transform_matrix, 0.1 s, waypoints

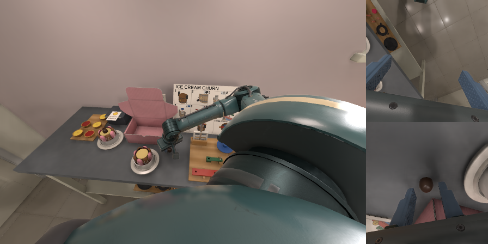R 400 -251 32, 25 -6 -97, 19 98 -2, 38. L 300 230 386, 0 0 -100, 0 100 0, 110. Base. Head -43 45. Camera 89 -56 579, 52 -49 -70, -69 -73 0
right matrix: -0.948 0.192 0.253 0.400 0.181 0.981 -0.065 -0.251 -0.261 -0.015 -0.965 0.032; gripper: 0.038
left matrix: -1.000 -0.002 0.005 0.300 -0.002 1.000 -0.004 0.230 -0.005 -0.004 -1.000 0.386; gripper: 0.110
base: 0.000 0.000 0.000
head: -0.756 0.780

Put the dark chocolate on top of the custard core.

right matrix: -0.950 0.192 0.248 0.403 0.183 0.981 -0.059 -0.252 -0.254 -0.011 -0.967 0.017
left matrix: -1.000 -0.001 0.000 0.300 -0.001 1.000 0.000 0.230 0.000 0.000 -1.000 0.386
head: -0.744 0.778
